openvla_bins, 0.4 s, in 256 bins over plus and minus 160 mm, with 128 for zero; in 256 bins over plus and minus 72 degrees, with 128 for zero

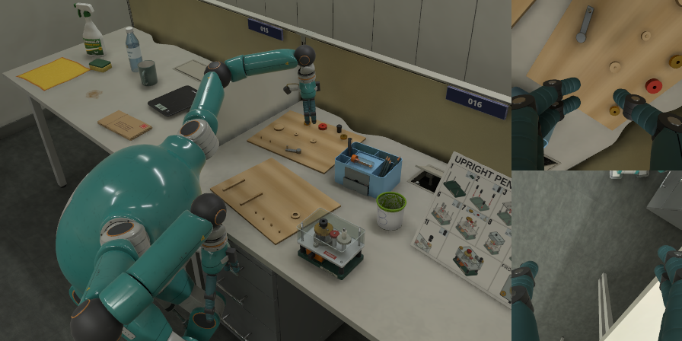R -78 269 1284, 7 80 59, 28 -59 76, 126, tips 0 -75 146, 12 74 147, -12 74 147. L 194 -192 2018, 14 80 58, 5 -59 80, 35, tips 0 27 145, 12 -26 146, -12 -26 147. Base. Camera 1196, -7 -80 -59

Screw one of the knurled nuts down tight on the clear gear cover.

128 128 128 128 128 128 255 128 128 128 128 128 128 128 128 128 127 106 188 124 82 97 73 128 128 128 128 128 128 128 128 128 128 128 128
